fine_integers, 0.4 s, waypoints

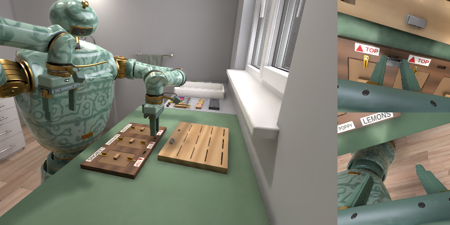R 323 -168 168, -15 -5 -99, 33 -95 0, 84. L 492 95 49, 0 0 -100, 34 -94 0, 28. Base. Camera 926 -443 377, -53 78 -34, 82 57 2
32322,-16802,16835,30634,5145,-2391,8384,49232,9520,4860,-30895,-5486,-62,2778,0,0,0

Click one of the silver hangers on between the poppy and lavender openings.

32310,-16800,16838,30632,5145,-2392,8384,49197,9574,3844,-30901,-5480,-52,27,-3,11,5
